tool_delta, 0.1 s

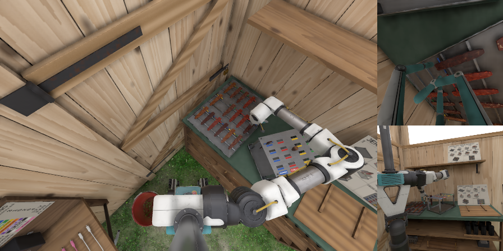R 445 991 478, 29 92 28, -93 20 30, 52, tips 0 -27 200, -38 -22 122, -23 13 199. Base. Camera 1034, -1 91 41, 100 1 0

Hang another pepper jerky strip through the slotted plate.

R503503516500500500499t500500500i500500500m500500500 B500500500
